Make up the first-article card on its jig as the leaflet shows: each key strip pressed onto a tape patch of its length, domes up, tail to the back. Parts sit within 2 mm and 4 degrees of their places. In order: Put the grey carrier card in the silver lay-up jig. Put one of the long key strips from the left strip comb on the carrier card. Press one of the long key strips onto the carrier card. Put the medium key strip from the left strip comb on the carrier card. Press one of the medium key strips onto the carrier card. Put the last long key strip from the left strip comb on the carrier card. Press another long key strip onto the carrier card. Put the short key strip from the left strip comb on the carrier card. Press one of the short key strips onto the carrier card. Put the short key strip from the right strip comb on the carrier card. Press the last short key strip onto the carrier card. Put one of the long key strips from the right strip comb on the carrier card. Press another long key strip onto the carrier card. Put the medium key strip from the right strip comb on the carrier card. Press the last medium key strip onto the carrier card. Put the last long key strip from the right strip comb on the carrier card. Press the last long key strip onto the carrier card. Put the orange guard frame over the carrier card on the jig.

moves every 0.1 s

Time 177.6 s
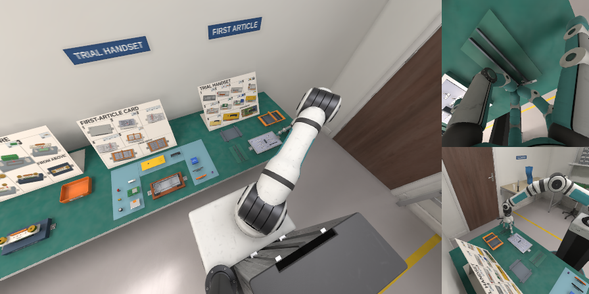C555 R620699416495600497535499406003t500491632i607465634m507508633r494507633l395465635e575581346

R500499499
Ri499500501
R499497499
R497494498
R492492496500499500500
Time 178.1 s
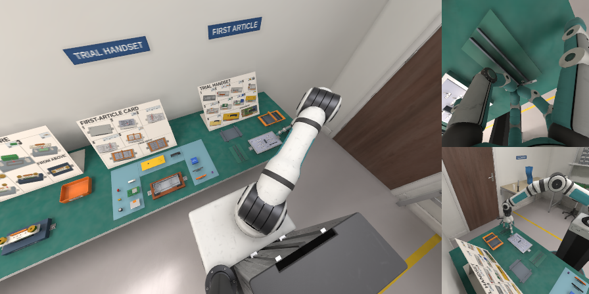C555 R620698415495600497535499406003t500491632i606465635m507508633r494507633l395465635e574581346

R481493491500497500500
R469496486500496500500
R460498482500495500500
R455499480500494500500
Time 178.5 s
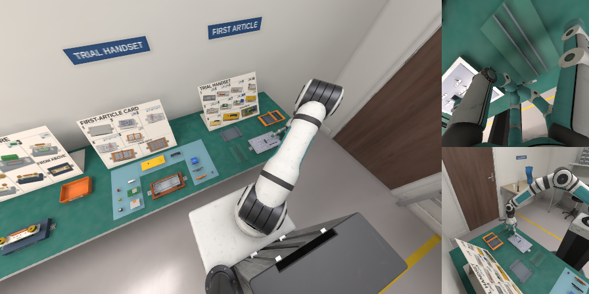C555 R608697410495600497540499409003t500491632i605465635m507508633r494507633l395465635e569571344

R454499479499494500500
R454499480499494500500
R458501482500495500500
R465504484500496500500
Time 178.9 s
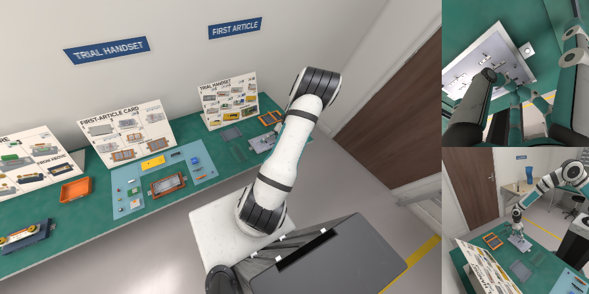C555 R589697402496600496548499412003t500491632i605465635m507508633r494507633l395465635e560562341

R479507490500497500500
R492509496
R498507498
hold
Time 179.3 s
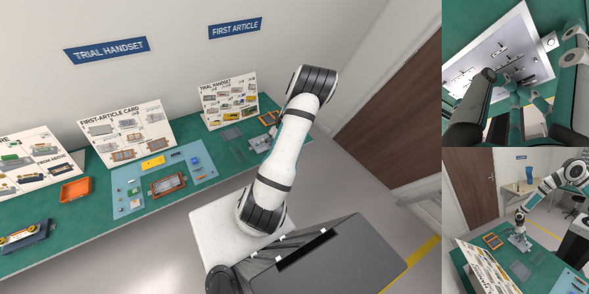C555 R583701400496600496550498414003t500491632i605465635m507508633r494507633l395465635e558561341

hold
hold
R501501498
R501503498
R500503499
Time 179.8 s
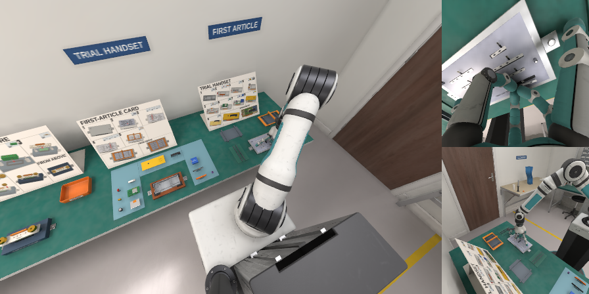C555 R584702399496600496550499414003t500491632i605465635m507508633r494507633l395465635e558562342

R500502499
hold
Rt500501499m498499499r501499499
Rt500501500m499500500r501500500
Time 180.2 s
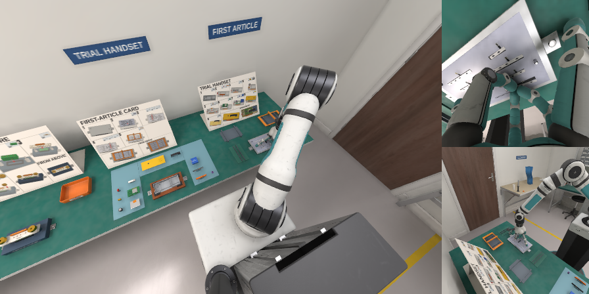C555 R584702400496600496550499414003t500491632i605465635m507508633r494507633l395465635e558562342

Rt500499500m500501500r500501500
Rm501501500r500501500
Rt500498500r499501500
Rt500496500i504499497m502503500r498504500l496499497
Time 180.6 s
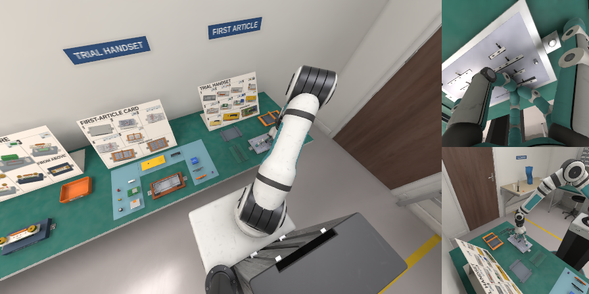C555 R584702399496600496550499414005t500490632i605465635m508509633r493508633l395465635e558562342

Ri505498496m501503500l495499496
Ri506498495l494498495
hold
R499498499
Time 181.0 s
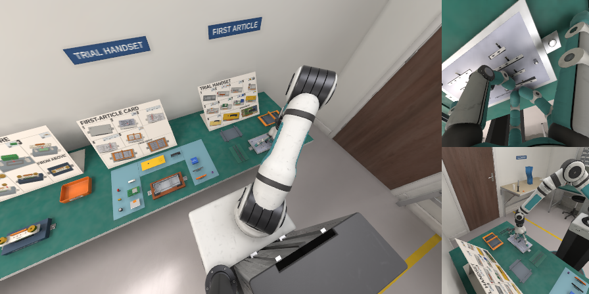C555 R584702399496600496550499414012t500486632i611464631m509511633r491511633l389464631e558562342

R499497499i501500499l499500499
R500496499
Ri501500499l499500499
R500498499
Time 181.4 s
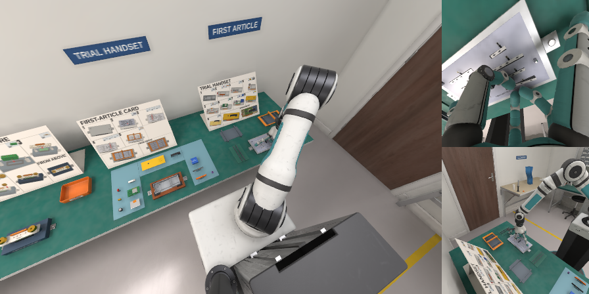C555 R584702399496600496550499414012t500486632i611464631m509511633r491511633l388463629e558562341

Ri503499497
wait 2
R501498499499504499500
R502499500499508499500
R502499500499511499500
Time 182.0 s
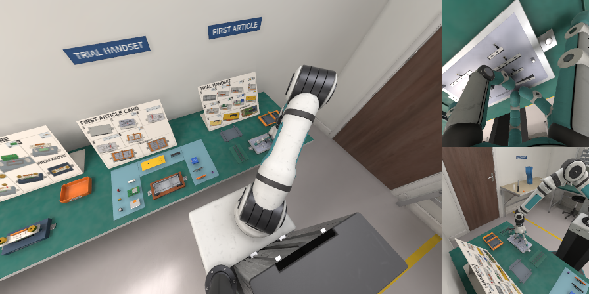C555 R584701400497600495545497411012t500486632i611464630m509511633r491511633l388463629e558562342

R503500499499513498500
R502501499499510498500
R501502500500506499500
hold
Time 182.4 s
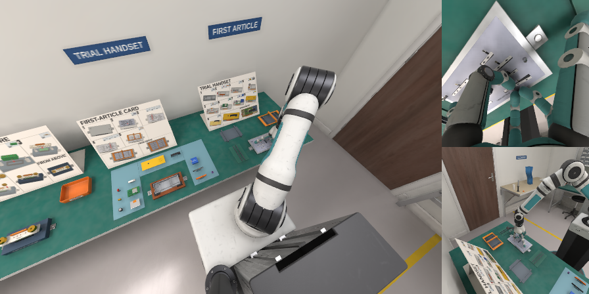C555 R585702400498600495532495405012t500486632i611464630m509511633r491511633l388463629e558563342

R500501499500501500500
hold
Rm499500500
Rt500501501i501500499m499499500r502498500
Rt500504501m497496500r504496500
Rm497496500
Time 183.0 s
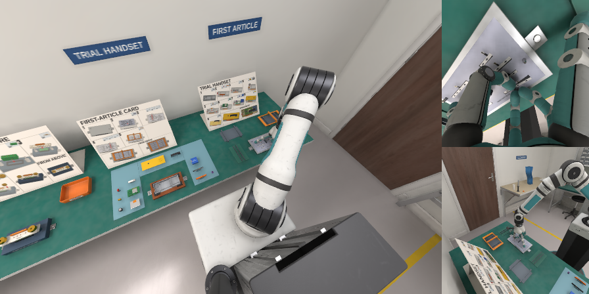C555 R585703400498600495531495405009t500488632i611464631m508510633r493510633l388463629e558563343

Rt500505500m497496500r504495499
Rt500505500m496496500r504495501
R500500499t500505500m495495501r505495501
Rt500502498m498499498r502498497
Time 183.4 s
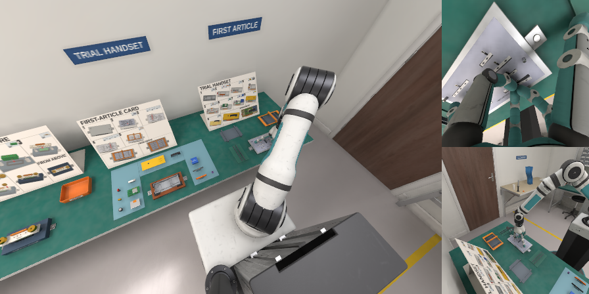C555 R585702400498600495531495405002t500491635i610464632m507507635r494507635l388463629e558563343

Rt500503496i499500500m497498496r503497495l505502504
Rt500503495i497501502l506502505
Ri497501503r503498496l506502505
Ri498501501l505502504
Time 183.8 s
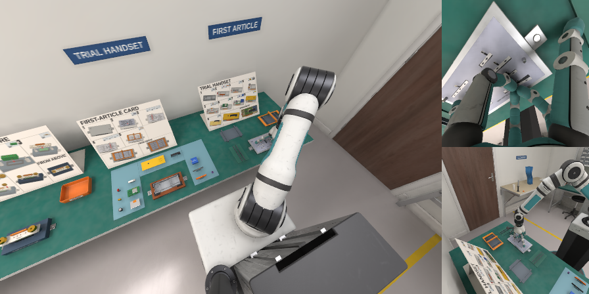C555 R585702400498600494531495405003t500491633i605466636m507507633r494507634l393465633e558563343

Rl505502504
Rt500503498i499500500l505502504
Ri495502504m498498498l505501504
Ri494502504r503497497l506502504
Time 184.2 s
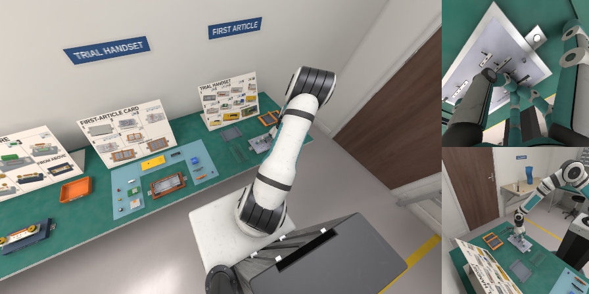C555 R585702400498600494531495405003t500491633i604466637m507507633r494507633l396466636e558563343

R500499499
hold
R500498499i498500501m497498498l505502504
R500496499
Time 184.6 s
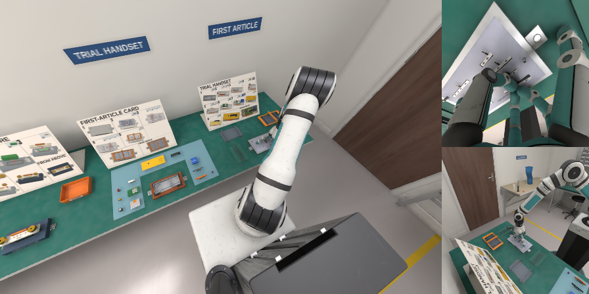C555 R585702400498600494531495405003t500491633i598468640m507508633r494507633l398467638e558563342

R500495499
R500494499l503500501
R500493499l501500500
R500494499
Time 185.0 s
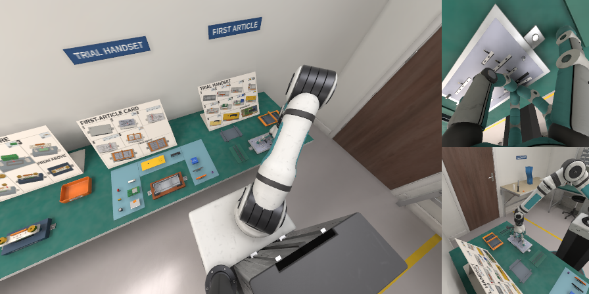C555 R585700400498600494531495405003t500491633i597468641m507507633r494507633l402468641e558561341

Rl501500500
Rl501500501
hold
hold
R499500499501497500500
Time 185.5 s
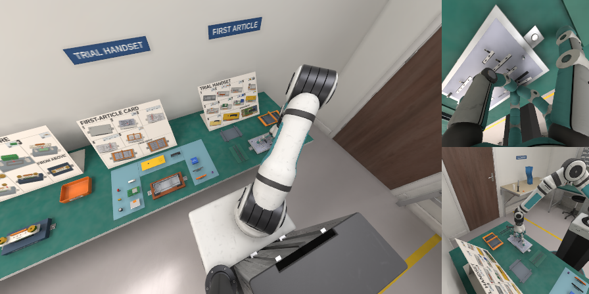C555 R585700400498600495531495405003t500491633i597468641m507507633r494507633l403468641e558561341

R499502499501495501500
R499503499501493501500
R500504499502492501500
R500505499502493501500
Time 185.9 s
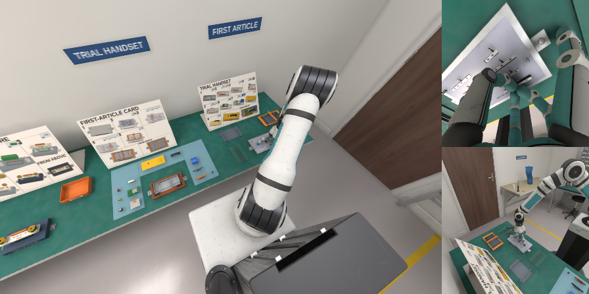C555 R585701400497600497541498409003t500491633i597468641m507507633r494507633l403468641e558562341

R500504499501496501500
R500502499
Rt500502498m498498498r502498498l500501500
Rt500501499m499499499r501499499l500501500
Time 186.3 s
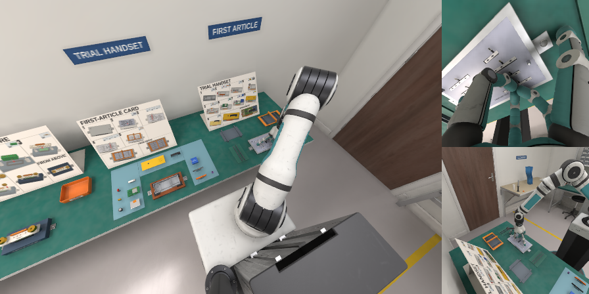C555 R585702400496600497543499410003t500491633i597468641m507507633r494507633l402467640e559563342

Rt500499500m500501500r500501500
Rl501500501
Rt500498500m501501500r499501500
R499500499m501501500r499501500
Rt500497500m502503500r498503500
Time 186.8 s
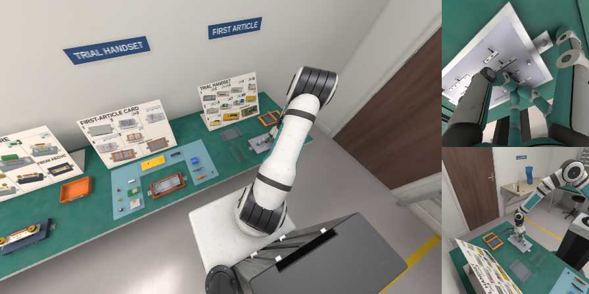C555 R585702400496600497543499410006t500489633i597468641m508508633r493508634l401466640e559563342

Rt500497500l501501500
Rl500501500
Rl501501500
Rl501501501
R499499499
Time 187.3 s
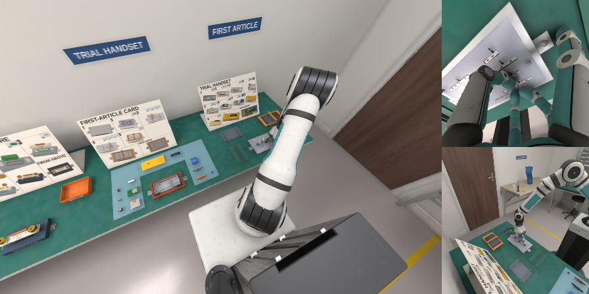C555 R585702400496600497543499410012t500486633i597468641m509511633r491511634l402467640e559563342

R499498499
R500497499
R500497499l501501501
hold
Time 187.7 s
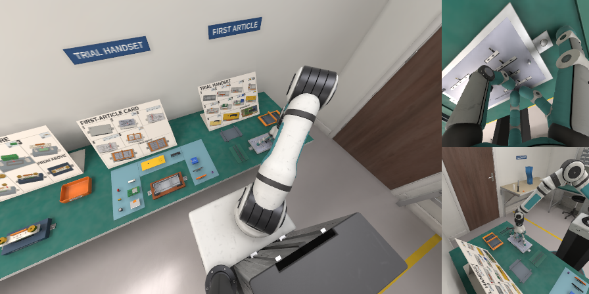C555 R585702400496600497543499410012t500486633i597468641m509511633r491511634l402467641e559562342

hold
Rl500500499
hold
R500498498
R502498495498500498500
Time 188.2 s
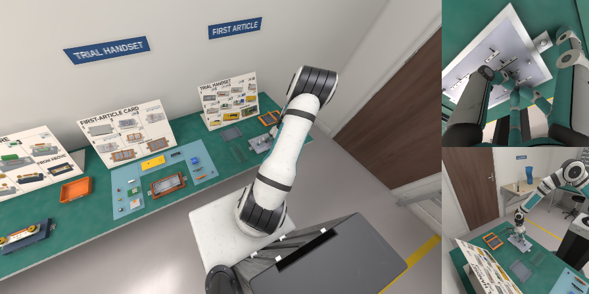C555 R585701400496600497543499410012t500486633i597468641m509511633r491511634l403468640e559562341

R505498492497500497500i506498496r500501499l495498497
R504501493497499498500i510497493m499500500l492498495
R503503494498499498500i511497493l492498494
R501506496499500499500i508498494l492498494
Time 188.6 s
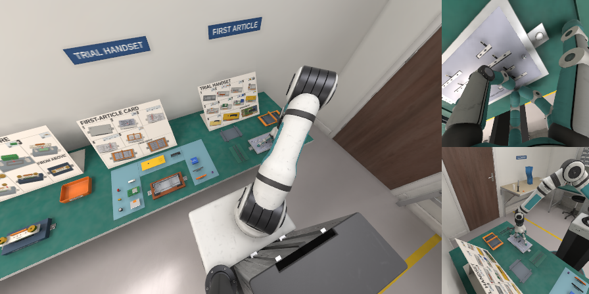C555 R587702398500600493544494410012t500486633i606466635m509511633r491512633l396466636e559562342

R500506498l496499497
R500507498t500499501
R500507498t500498503l499500499
R500507498t500497504r501500500l498500499
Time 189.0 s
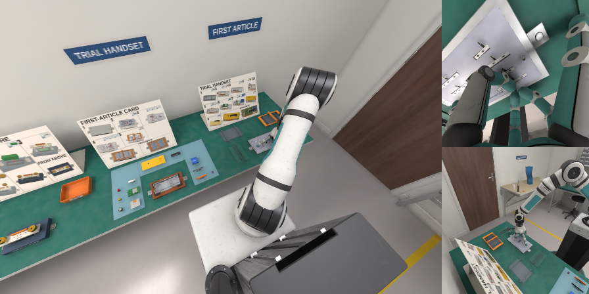C555 R587703398500600493544494410011t500489629i609465632m508511632r491512633l391464632e559563343

Rt500496505
Rt500495506l499500499
Rt500494507
R499505498t500493507m501500501l500499499
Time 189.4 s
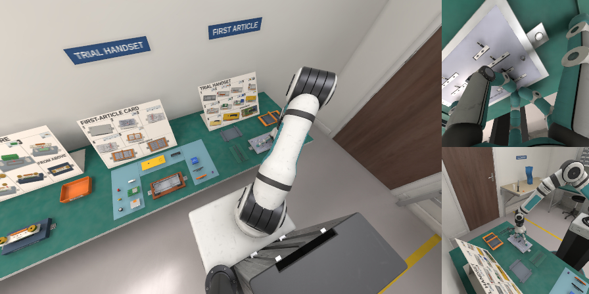C555 R587703398500600493544494410010t500489629i610465632m508511632r492511632l389464631e559563343

R499500498t500493508l500500501
R500494499t500492508
R500487504t500492507
R500481511
